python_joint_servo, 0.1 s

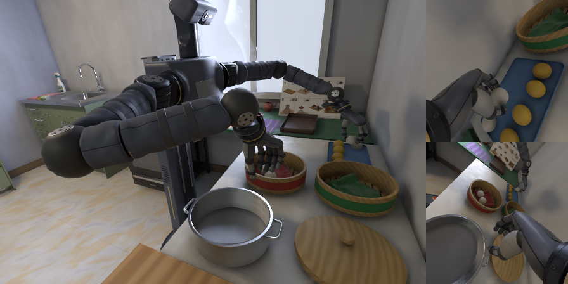R joints 71 70 -66 117 112 -70 -42, 416 -220 221, 0 0 -100, 8 100 0, 35, tips 15 22 124, 21 72 125, 4 72 125, -12 73 122, -28 74 109. L joints 88 66 -112 76 119 -30 -34, 606 429 87, 6 -2 -100, -89 45 -6, 42, tips 15 -16 124, 21 -73 126, 4 -73 125, -12 -68 122, -27 -70 109. Torso joints 686. Base. Camera 609 -677 521, -54 75 -39, 83 55 -8
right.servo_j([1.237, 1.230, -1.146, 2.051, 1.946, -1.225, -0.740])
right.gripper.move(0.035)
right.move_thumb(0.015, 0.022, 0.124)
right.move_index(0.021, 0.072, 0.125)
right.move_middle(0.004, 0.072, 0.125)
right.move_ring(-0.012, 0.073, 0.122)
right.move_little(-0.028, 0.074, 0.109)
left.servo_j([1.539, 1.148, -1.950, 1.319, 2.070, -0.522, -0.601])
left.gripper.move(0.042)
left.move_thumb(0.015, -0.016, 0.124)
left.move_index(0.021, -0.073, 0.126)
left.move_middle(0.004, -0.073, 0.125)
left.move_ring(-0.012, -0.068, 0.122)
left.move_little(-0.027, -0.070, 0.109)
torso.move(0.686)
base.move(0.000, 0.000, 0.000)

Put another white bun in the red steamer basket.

right.move_ring(-0.012, 0.072, 0.122)
left.servo_j([1.693, 1.199, -2.084, 1.534, 1.783, -0.485, -0.212])
left.gripper.move(0.026)
left.move_thumb(0.015, -0.020, 0.124)
left.move_index(0.021, -0.071, 0.125)
left.move_middle(0.004, -0.072, 0.124)
